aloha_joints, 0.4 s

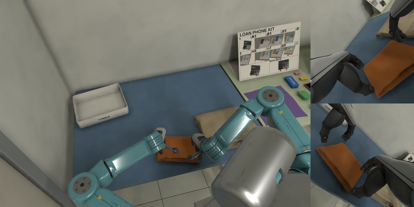R joints 113 12 -102 125 62 -97 125, 428 -18 887, 0 0 -100, 98 -19 0, 61, tips 15 9 124, 21 85 125, 5 85 125. L joints 101 47 -92 122 54 -65 59, 519 120 886, 3 -1 -100, -91 41 -3, 69, tips 15 -5 125, 21 -89 125, 4 -89 125. Torso joints 203. Base. Camera 4 278 1781, 64 -18 -75, -33 -94 -6
[1.755, 0.820, -1.605, 2.131, 0.945, -1.131, 1.025, 0.72, 0.015, -0.005, 0.125, 0.021, -0.089, 0.125, 0.004, -0.089, 0.125, 1.971, 0.207, -1.782, 2.183, 1.078, -1.697, 2.177, 0.64, 0.015, 0.009, 0.124, 0.021, 0.085, 0.125, 0.005, 0.085, 0.125, 0.203, 0.000, 0.000, 0.000]

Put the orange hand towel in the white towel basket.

[1.763, 0.826, -1.601, 2.134, 0.960, -1.135, 1.020, 0.73, 0.016, -0.005, 0.125, 0.021, -0.089, 0.125, 0.004, -0.089, 0.125, 1.978, 0.227, -1.781, 2.179, 1.068, -1.687, 2.145, 0.64, 0.015, 0.008, 0.124, 0.021, 0.085, 0.125, 0.005, 0.085, 0.125, 0.204, 0.000, 0.000, 0.000]
